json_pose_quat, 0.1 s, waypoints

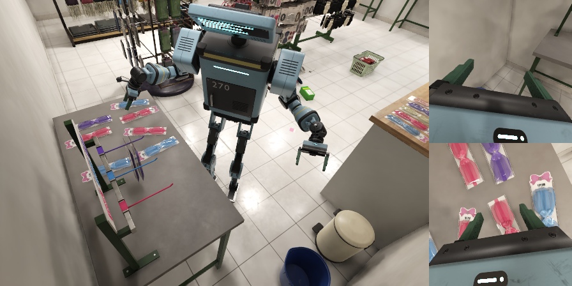R 195 -611 107, 35 -38 -86, -76 -65 -2, 79. L 277 482 141, 96 -2 -28, -8 -98 -19, 110. Base. Camera 1065 229 996, -64 -19 -74, -34 94 5
{"right": {"position": [0.195, -0.611, 0.107], "rotation": [0.104, 0.875, -0.402, 0.247], "gripper": 0.079}, "left": {"position": [0.277, 0.482, 0.141], "rotation": [0.054, -0.794, 0.090, -0.598], "gripper": 0.110}, "base": [0.000, 0.000, 0.000]}

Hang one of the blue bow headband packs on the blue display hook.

{"right": {"position": [0.122, -0.676, 0.089], "rotation": [0.089, 0.881, -0.427, 0.181]}, "left": {"position": [0.278, 0.481, 0.142], "rotation": [0.053, -0.793, 0.091, -0.600]}}
